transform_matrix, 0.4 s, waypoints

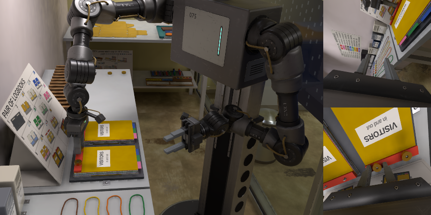R 568 -127 902, 0 0 -100, 66 75 0, 33. L 366 113 969, 99 -6 -10, -10 1 -100, 40. Base. Camera 1024 861 1616, -57 -68 -46, -78 62 5
right matrix: -0.753 0.659 0.003 0.568 0.659 0.753 -0.001 -0.127 -0.003 0.001 -1.000 0.902; gripper: 0.033
left matrix: -0.062 -0.097 0.993 0.366 -0.998 0.009 -0.061 0.113 -0.003 -0.995 -0.098 0.969; gripper: 0.040
base: 0.000 0.000 0.000

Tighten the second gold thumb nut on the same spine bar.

right matrix: -0.765 0.644 0.002 0.568 0.644 0.765 -0.002 -0.128 -0.003 0.000 -1.000 0.902; gripper: 0.012
left matrix: -0.061 -0.096 0.993 0.366 -0.998 0.009 -0.060 0.113 -0.003 -0.995 -0.097 0.969
